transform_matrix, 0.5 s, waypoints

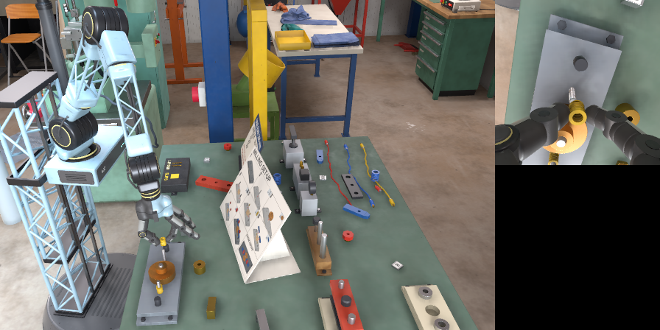R 499 -360 120, 6 2 -100, 92 39 6, 14, tips 0 -20 176, 30 105 171, 0 17 178, -30 109 169. Base. Camera 958 -1433 1103, -13 84 -53, 99 14 -2
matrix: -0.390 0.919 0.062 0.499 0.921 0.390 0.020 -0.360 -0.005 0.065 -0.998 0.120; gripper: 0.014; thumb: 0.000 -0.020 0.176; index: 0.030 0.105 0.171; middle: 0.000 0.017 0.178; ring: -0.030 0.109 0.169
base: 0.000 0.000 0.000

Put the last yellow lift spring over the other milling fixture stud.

matrix: -0.390 0.918 0.071 0.496 0.921 0.390 0.018 -0.364 -0.011 0.072 -0.997 0.101; gripper: 0.000; thumb: 0.000 -0.015 0.174; middle: 0.000 0.010 0.176; ring: -0.030 0.114 0.166
